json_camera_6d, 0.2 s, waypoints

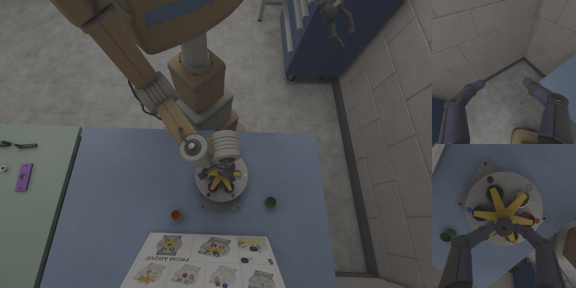R 22 91 731, -1 35 94, -58 -76 28, 29, tips 0 -23 146, 0 23 146. L 439 -358 710, 65 64 41, -57 77 -29, 69, tips 0 43 146, 0 -42 147. Base. Camera 1630, 0 -35 -94
{"right": {"position": [0.022, 0.091, 0.731], "rotation": [-0.813, 0.543, -0.209, -0.582, -0.763, 0.283], "gripper": 0.029, "thumb": [0.000, -0.023, 0.146], "index": [0.000, 0.023, 0.146]}, "left": {"position": [0.439, -0.358, 0.710], "rotation": [0.504, 0.047, -0.862, -0.570, 0.768, -0.292], "gripper": 0.069, "thumb": [0.000, 0.043, 0.146], "index": [0.000, -0.042, 0.147]}, "base": [0.000, 0.000, 0.000]}

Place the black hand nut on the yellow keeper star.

{"right": {"position": [0.022, 0.094, 0.739], "rotation": [-0.816, 0.542, -0.199, -0.577, -0.766, 0.283], "gripper": 0.014, "thumb": [0.000, -0.016, 0.144], "index": [0.000, 0.015, 0.144]}, "left": {"position": [0.439, -0.358, 0.710], "rotation": [0.504, 0.048, -0.863, -0.570, 0.768, -0.291], "gripper": 0.069, "thumb": [0.000, 0.044, 0.146], "index": [0.000, -0.043, 0.147]}, "base": [0.000, 0.000, 0.000]}
